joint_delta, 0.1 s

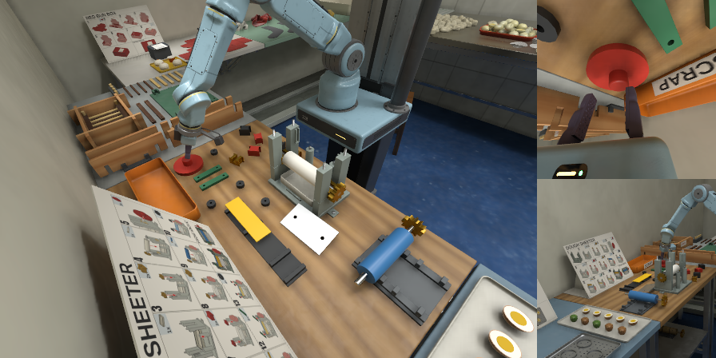R joints 9 48 3 95 -35 24 42, 663 -103 61, 29 -18 -94, 51 86 0, 45. Torso joints 541. Base. Camera 816 563 539, -41 -59 -70, -78 62 -6

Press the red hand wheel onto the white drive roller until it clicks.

R498513498489501498501500
